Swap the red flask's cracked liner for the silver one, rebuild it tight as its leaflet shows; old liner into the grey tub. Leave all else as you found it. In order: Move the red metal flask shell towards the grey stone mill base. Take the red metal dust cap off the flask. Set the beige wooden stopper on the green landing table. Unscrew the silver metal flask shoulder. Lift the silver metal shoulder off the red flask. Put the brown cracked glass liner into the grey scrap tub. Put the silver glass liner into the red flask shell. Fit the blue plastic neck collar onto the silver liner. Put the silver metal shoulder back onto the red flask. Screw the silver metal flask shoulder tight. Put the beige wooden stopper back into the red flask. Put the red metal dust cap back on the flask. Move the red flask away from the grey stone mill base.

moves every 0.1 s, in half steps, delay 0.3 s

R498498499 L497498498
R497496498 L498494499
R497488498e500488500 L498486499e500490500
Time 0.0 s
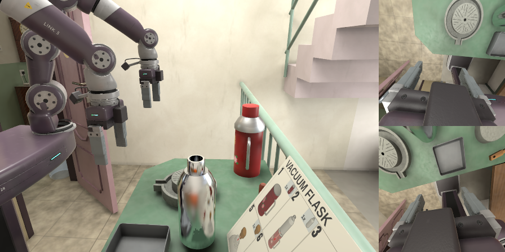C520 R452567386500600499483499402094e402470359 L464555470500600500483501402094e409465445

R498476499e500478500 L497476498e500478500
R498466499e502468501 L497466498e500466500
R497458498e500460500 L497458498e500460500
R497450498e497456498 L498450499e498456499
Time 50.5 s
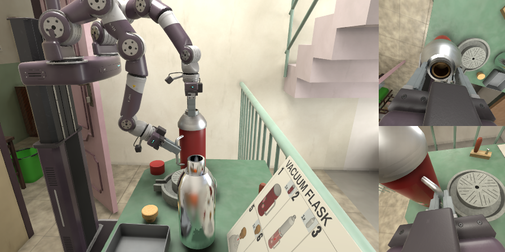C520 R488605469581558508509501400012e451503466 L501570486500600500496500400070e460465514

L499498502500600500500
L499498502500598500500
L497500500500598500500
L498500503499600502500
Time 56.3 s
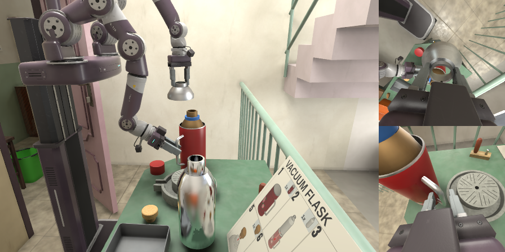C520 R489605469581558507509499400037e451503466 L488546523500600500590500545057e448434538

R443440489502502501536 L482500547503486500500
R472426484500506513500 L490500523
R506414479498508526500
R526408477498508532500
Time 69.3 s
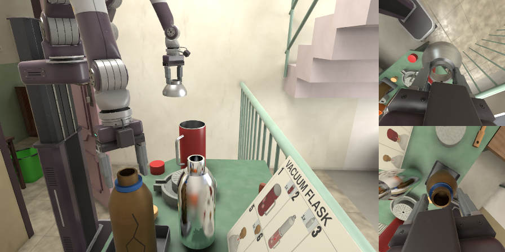C520 R464574367507599490419500441072e437459405 L481547544500600501578500562057e445430549

R570470534500482500500
R585492540500478500500
R591502542502478501500
R591502542501478498500
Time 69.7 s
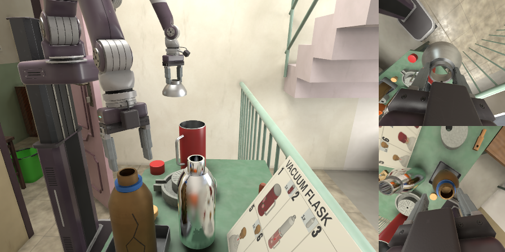C520 R469564370508599490422500437072e438452409 L480547545500600501578500562057e445430549

R585502543501478498500
R578500540501482498500
R563500533500486497500
R543500523500490497500
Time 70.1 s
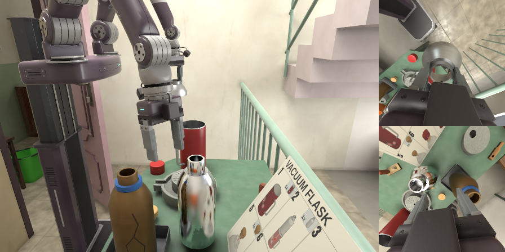C520 R489563378508599492433499425072e448456415 L481547544500600501578500562057e445430549

R521498512
R505498504
hold
hold
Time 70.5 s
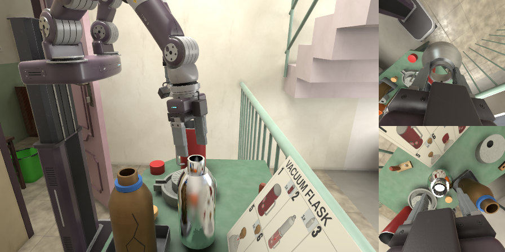C520 R503564385509599493442500419072e455461419 L481547545500600501578500562057e445430549

R500514500
R504532498
R503542500
R500544500
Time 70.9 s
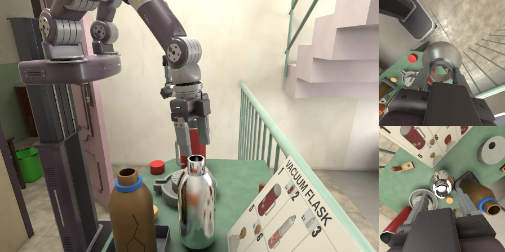C520 R504564385510599493442500418072e455461419 L480547544500600501578500562057e445430549

R499540502
R498532503
R498516503
hold
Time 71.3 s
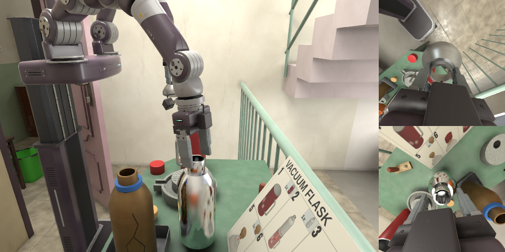C520 R505573384510599494442500418072e457469418 L481547544500600501578500562057e445430549

hold
R497498500500500500470
hold
hold
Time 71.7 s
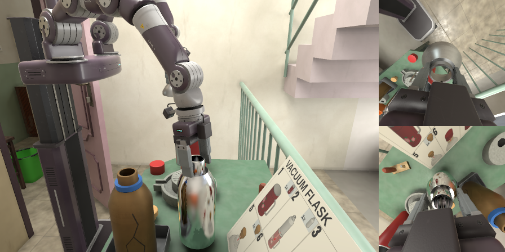C520 R505578384510599493442500418072e458473418 L481547544500600501578500562057e445430549

hold
R498492503498500499493
R498470503
R499446502500500500500
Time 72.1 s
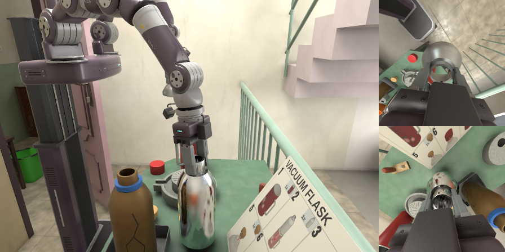C520 R505578384510599493442500418046e457473417 L481547544500600501578500562057e445430549

R499436502500500500504
R498440503
R498462503
R498486503
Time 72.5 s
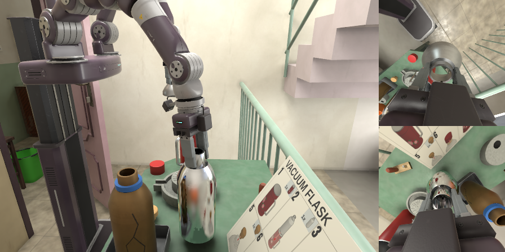C520 R505571384510599493442500418046e457469418 L481547544500600501578500562057e445430549

hold
hold
R499494502
hold
